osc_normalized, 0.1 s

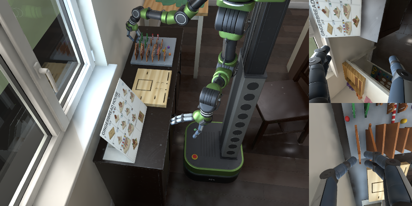R 655 -430 978, -9 0 -100, -99 4 9, 16, tips 0 -17 146, 12 16 147, -12 16 147. L 250 448 1099, 68 10 -73, -74 9 -67, 126, tips 0 75 145, 12 -74 147, -12 -74 147. Base. Camera 259 1189 2161, 11 -64 -76, -99 -11 -5

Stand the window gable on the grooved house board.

[-0.001, 0.000, -0.068, 0.000, 0.000, 0.000, 0.75, 0.000, 0.000, 0.000, 0.000, 0.000, 0.000, 0.000, 0.000, 0.000, 0.000, 0.000, 0.000, 0.000, 0.000, 0.000, -1.00, 0.000, 0.000, 0.000, 0.000, 0.000, 0.000, 0.000, 0.000, 0.000, 0.000, 0.000, 0.000]
